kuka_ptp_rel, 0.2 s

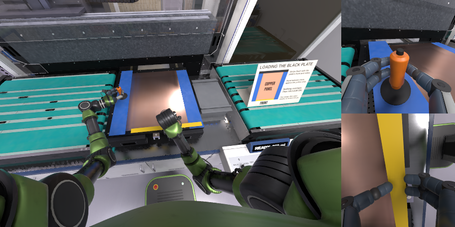R joints -35 4 126 -22 -95 -154, 442 -18 188, 0 0 -100, -100 0 0, 18, tips 0 -18 129, 12 18 130, -12 18 130. L joints 25 26 74 82 -90 16, 746 297 248, 90 -40 -17, -40 -92 0, 22, tips 0 20 145, 12 -19 146, -12 -19 146. Torso joints 593. Base. Camera 106 -5 842, 56 -6 -83, -11 -99 0

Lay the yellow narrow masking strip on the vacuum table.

R: PTP_REL {A1 0.24, A2 -0.12, A3 0.12, A4 0.21, A5 0.08, A6 -0.11}
R: GRIP(3.3)
L: PTP_REL {A1 -0.15, A2 -0.07, A3 0.20, A4 -0.11, A5 0.12, A6 0.12}
L: GRIP(7.3)
SET_base({forward 1.9, left 43.4, turn_left 0.09})
